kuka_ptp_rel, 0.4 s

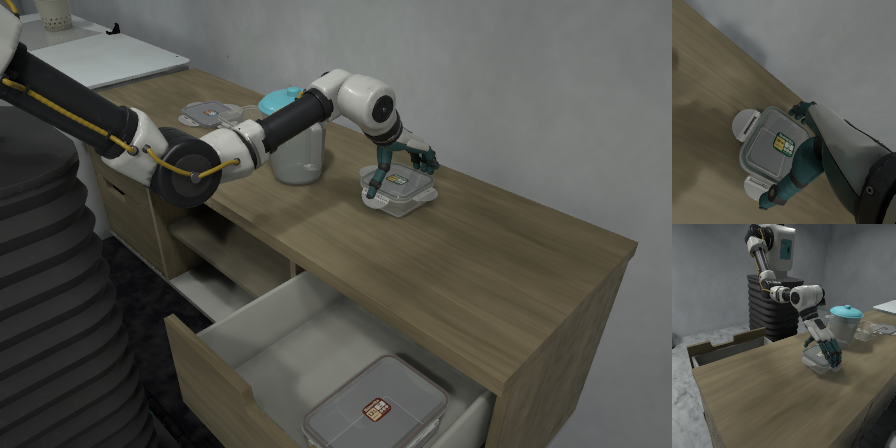R joints 38 7 65 8 -65 -4, 647 -284 879, 2 1 -100, 100 2 2, 96, tips 15 -26 115, 21 119 116, 4 120 116, -13 118 114, -28 113 96. Torso joints 389. Camera -76 -858 1379, 59 60 -54, 71 -70 0

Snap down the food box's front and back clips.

PTP_REL {A1 0.10, A2 0.04, A3 0.69, A4 -0.01, A5 -0.79, A6 0.10}
SET_thumb({thumb_x 0.0, thumb_y -3.7, thumb_z -1.7})
SET_index({index_x 0.4, index_y 2.5, index_z -1.1})
SET_ring({ring_x 0.5, ring_y 2.8, ring_z -2.0})
SET_little({little_x -0.6, little_y 2.7, little_z -2.6})
